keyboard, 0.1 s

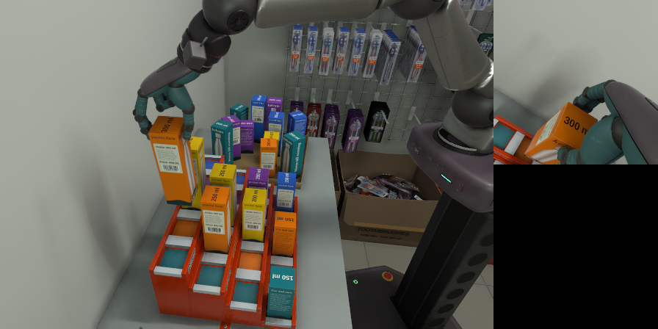R -137 300 514, 0 100 1, -99 0 13, 47, tips 15 15 124, 23 77 126, 6 77 126, -10 43 56, -22 42 51. Base. Camera 721, 1 59 81, 100 -1 0

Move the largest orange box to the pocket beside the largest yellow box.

> a1 f17 w2 x15
